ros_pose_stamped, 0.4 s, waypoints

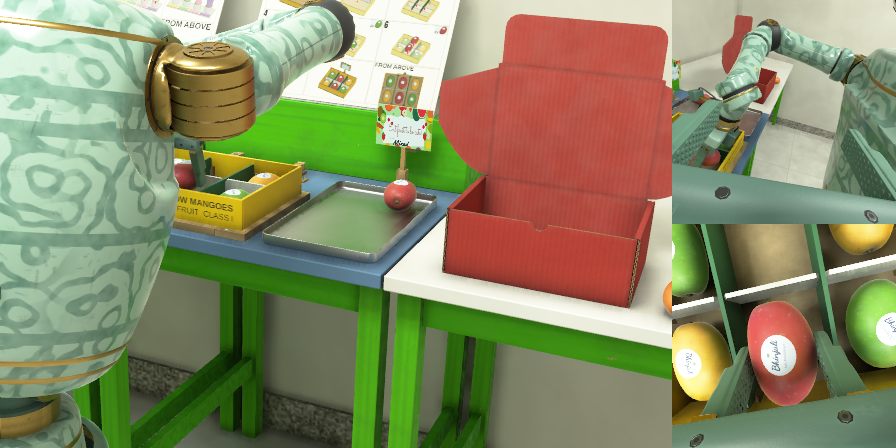R 499 -20 851, 33 -4 -94, -11 -99 0, 53. L 346 195 1117, 2 -100 -7, -100 -2 0, 110. Base. Camera -939 -695 1334, 91 25 -34, 28 -96 4
right_pose: {position: {x: 0.4990, y: -0.0198, z: 0.8508}, orientation: {x: 0.984, y: -0.055, z: 0.170, w: 0.010}}
right_gripper: {position: 0.0530}
left_pose: {position: {x: 0.3463, y: 0.1954, z: 1.1169}, orientation: {x: 0.521, y: -0.513, z: 0.486, w: 0.479}}
left_gripper: {position: 0.1100}
base: {forward: 0.0000, left: 0.0000, turn_left: 0.000}

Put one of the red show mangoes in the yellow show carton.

right_pose: {position: {x: 0.4982, y: -0.0207, z: 0.8166}, orientation: {x: 0.984, y: -0.055, z: 0.171, w: 0.009}}
right_gripper: {position: 0.0483}
left_pose: {position: {x: 0.3463, y: 0.1954, z: 1.1169}, orientation: {x: 0.520, y: -0.513, z: 0.486, w: 0.478}}
base: {forward: -0.0001, left: -0.0001, turn_left: 0.000}
